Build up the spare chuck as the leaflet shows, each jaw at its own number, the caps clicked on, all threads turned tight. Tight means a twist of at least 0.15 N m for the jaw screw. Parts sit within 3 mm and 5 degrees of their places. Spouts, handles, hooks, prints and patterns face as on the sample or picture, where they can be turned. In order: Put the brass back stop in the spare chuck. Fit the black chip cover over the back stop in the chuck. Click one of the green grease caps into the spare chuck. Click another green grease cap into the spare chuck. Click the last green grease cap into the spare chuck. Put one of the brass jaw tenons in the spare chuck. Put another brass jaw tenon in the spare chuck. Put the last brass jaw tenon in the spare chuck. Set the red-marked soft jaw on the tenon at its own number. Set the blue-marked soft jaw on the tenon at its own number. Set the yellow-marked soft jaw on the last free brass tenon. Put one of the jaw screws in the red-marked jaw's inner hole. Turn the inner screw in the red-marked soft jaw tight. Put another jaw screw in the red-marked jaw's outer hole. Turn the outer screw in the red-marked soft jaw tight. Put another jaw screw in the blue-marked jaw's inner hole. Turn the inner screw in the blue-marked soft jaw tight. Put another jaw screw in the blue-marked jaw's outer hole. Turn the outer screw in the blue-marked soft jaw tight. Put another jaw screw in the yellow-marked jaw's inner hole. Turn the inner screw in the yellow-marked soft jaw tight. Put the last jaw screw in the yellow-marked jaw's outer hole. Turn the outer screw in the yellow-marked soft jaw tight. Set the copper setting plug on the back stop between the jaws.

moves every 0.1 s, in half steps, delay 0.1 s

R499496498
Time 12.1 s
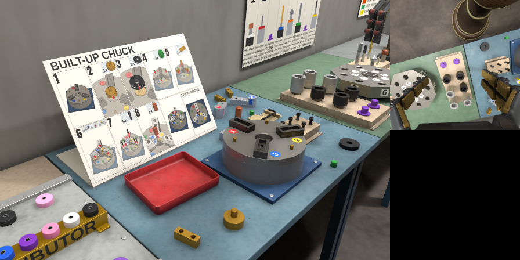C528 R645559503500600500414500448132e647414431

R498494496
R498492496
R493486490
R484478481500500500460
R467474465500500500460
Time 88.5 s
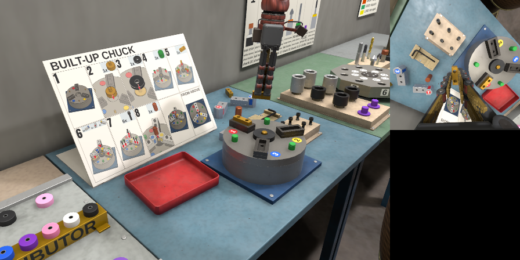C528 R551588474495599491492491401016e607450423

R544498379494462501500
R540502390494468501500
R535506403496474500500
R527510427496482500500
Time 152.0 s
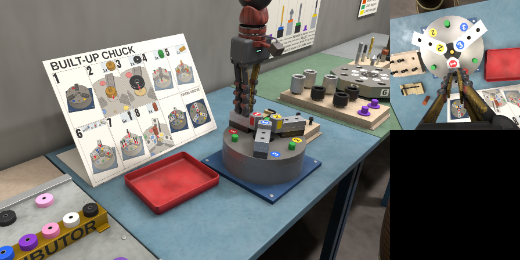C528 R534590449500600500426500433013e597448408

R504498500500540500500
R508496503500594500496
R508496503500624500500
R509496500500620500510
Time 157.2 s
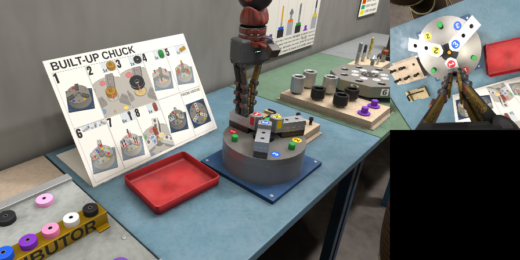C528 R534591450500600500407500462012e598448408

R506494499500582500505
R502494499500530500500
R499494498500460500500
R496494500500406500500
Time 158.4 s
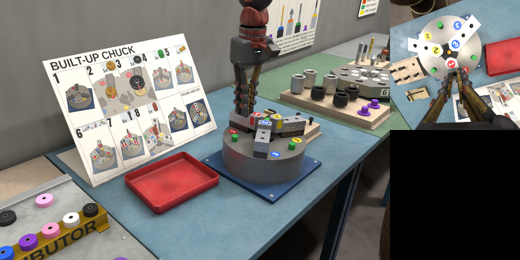C528 R534591450500600500407500462012e598448408

R506494499500580500500
R504494498500534500500
hold
hold
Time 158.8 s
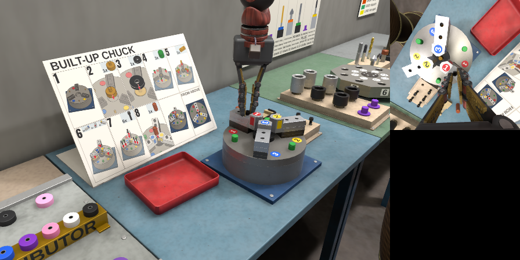C528 R535591450500600500400500508012e598448408

R502492499500502500510
R501490497500496500505
R497490499500454500500
R495490498498406501500
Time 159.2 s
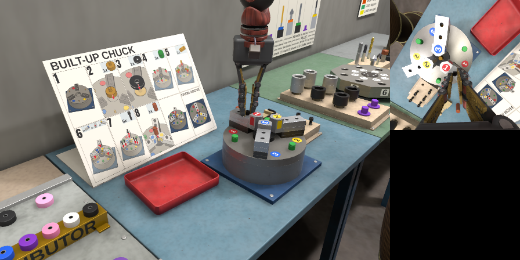C528 R535591450501600500400501506012e598448408

R494492496498376501500
R498496496500378500494
R501500497500418500500
R502498499501470502500
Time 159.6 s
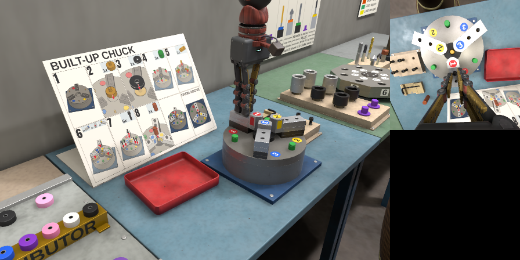C528 R534590449500600500426501433013e598448408

R503496501501540502500
R506496504500594500500
R508496503498624501497
R507496501500622500505
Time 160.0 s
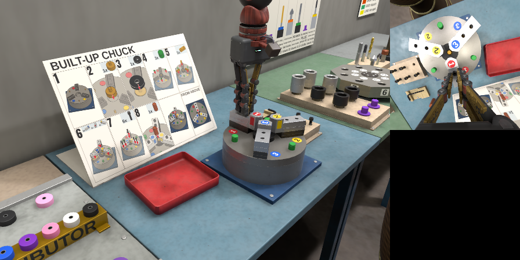C528 R534590450500600500407500462012e598448408

R506494499500582500500
R502494499500530500500
R499496498501460502500
R497498499501406502500
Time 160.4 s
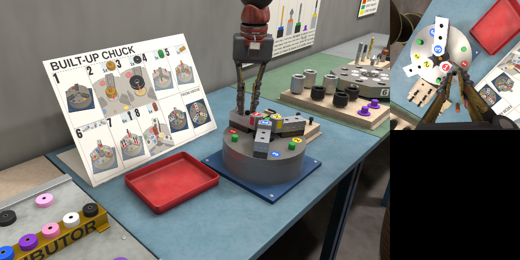C528 R534590450500600500400500506017e598448408

R498498496500376500500
R496498497500378500492
R499498498500418500500
R502496499500470500500
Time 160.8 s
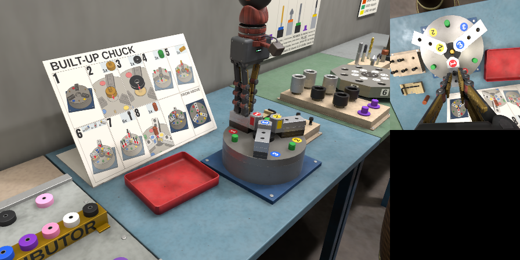C528 R533590449500600500426500433017e598448408

R506496499500540500500
R507496501500594500500
R510496502500624500500
R509496500500622500504
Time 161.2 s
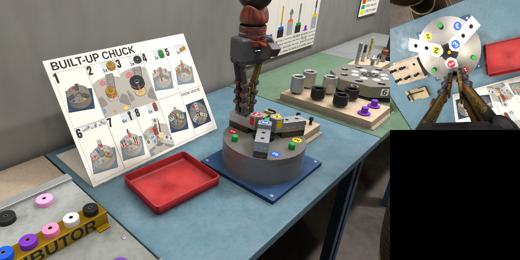C528 R534590450500600500407500462013e598448408

R506494499501582502500
R502494499501530502500
R497494499500460500500
R495496498500406500500
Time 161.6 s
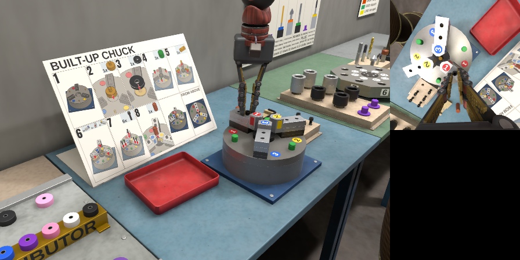C528 R535590450500600500400500506015e599448408

R496498497500376500500
R498498496500378500492
R501498497500418500500
R502498499500470500500
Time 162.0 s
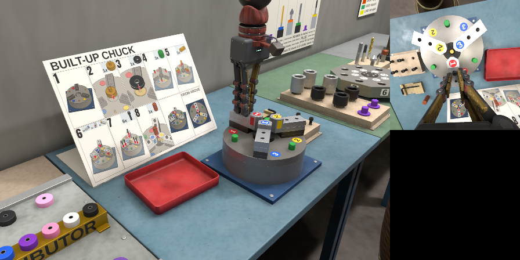C528 R533590449500600500426500433017e598448408

R504496500500540500500
R505494502500594500500
R510494502500622500500
R509494500501622502504
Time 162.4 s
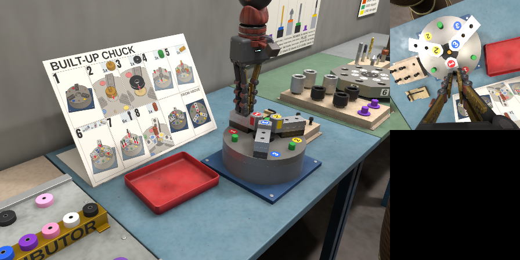C528 R534590450500600500407500462012e598448408

R506494499501584502500
R502494499500530500500
R497494499500460500500
R495496498500406500500
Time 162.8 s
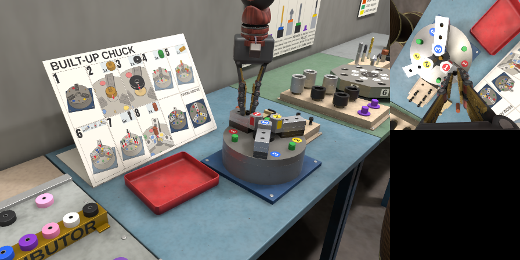C528 R535590450500600500400500506016e599448408

R496496495500376500500
R496496497500378500492
R499496498498418501500
R502496499498470501500
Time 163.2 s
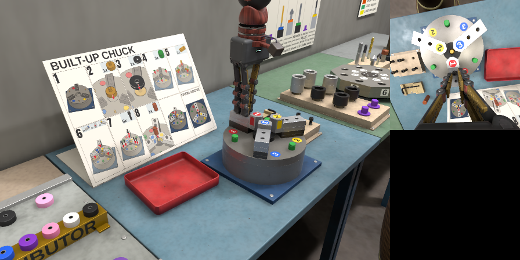C528 R533590449500600500426501433016e598448408

R505496502500540500500
R508496503501594502500
R508496503501622502500
R509494500500620500505
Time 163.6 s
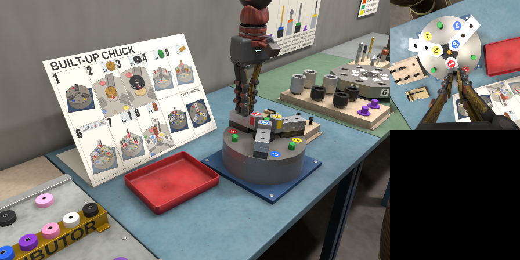C528 R534590450500600500407500463012e598448408

R506494499500582500500
R502494499500530500500
R497494499500460500500
R495496498500406500500
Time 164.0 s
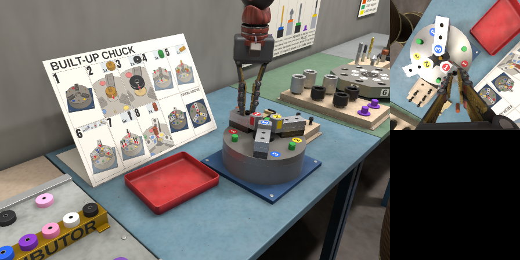C528 R535590450500600500400500506016e599448408

R496500497500378500500
R498500496500380500492
R501498497500418500500
R504496498501470502500
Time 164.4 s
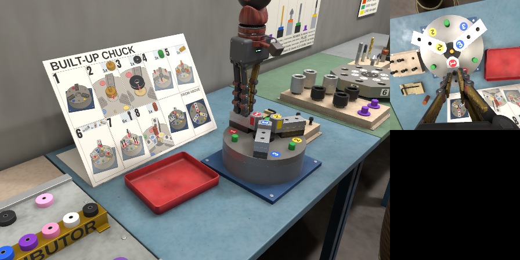C528 R533590449500600500425500433017e598449408

R504496500501540502500
R507496501500594500500
R510494502500622500500
R509494500500620500505
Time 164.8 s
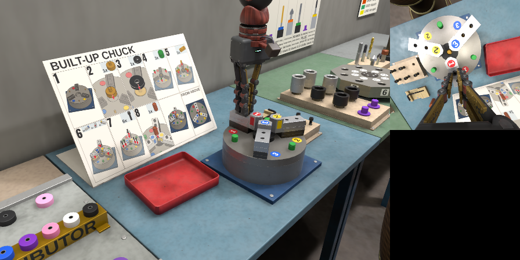C528 R534590450500600500407500463012e598448408

R506494499500582500500
R502494499500530500500
R497496499500462500500
R495496498500406500500
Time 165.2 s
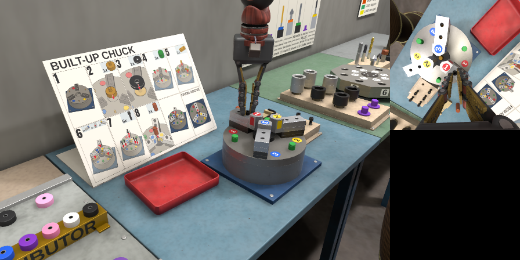C528 R535590450500600500400500506011e599448408

R494496496498376501500
R496498495499376503497
R498498496499416503500
R502498499500468500500
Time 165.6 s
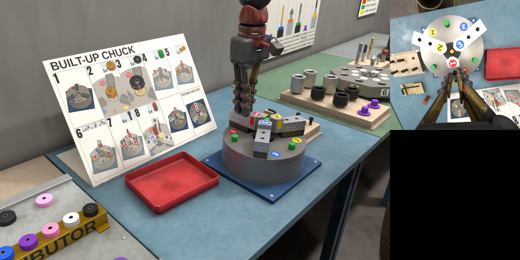C528 R533590449500600500425500433016e598448408

R505498502500538500500
R508498503500594500500
R510498502500624500500
R509498500500622500500
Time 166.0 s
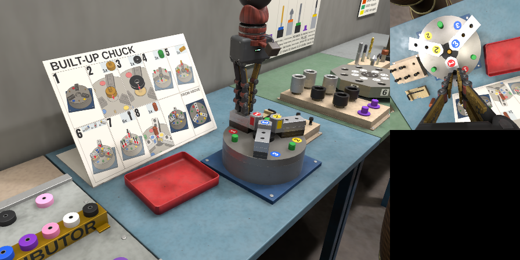C528 R534590450500600500407500462011e598448408

R505498497500580500500
hold
R501498497500506500500
hold
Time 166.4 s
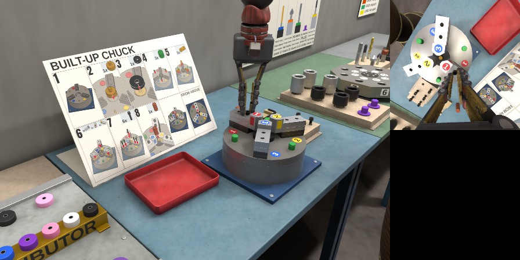C528 R535590450500600500400500508011e599448408

hold
R501496497501502502506
R500494496501504502500
hold
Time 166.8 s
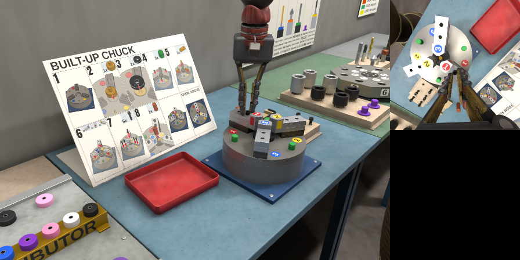C528 R535590450500600500401500510011e599448408

R500494496498492501500
R498494496498450501500
R496498497500404500500
R495498498501376502500
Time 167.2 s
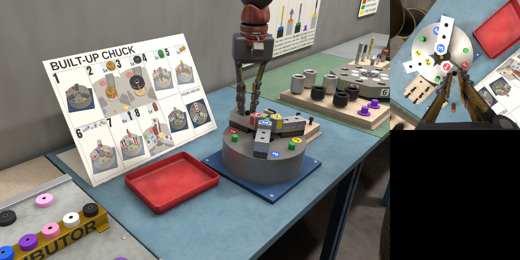C528 R534589449500600500401500489017e599448408

R496498497500378500492
R499496498500418500500
R502498499500470500500
R504498500500540500500
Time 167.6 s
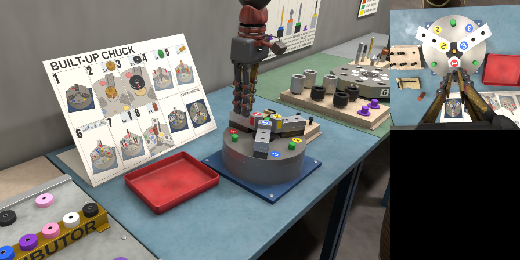C528 R533590449500600500430500429017e598448408

R507496501500594500500
R510494502500622500500
R509494500501622502505
R506494499501582502500
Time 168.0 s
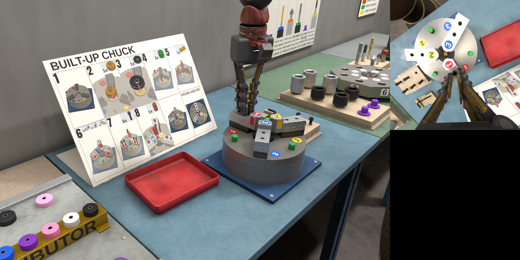C528 R534590450500600500401500484012e598448408

R504494498500530500500
R499494498500460500500
R495496498498406501500
R496498497498376501500
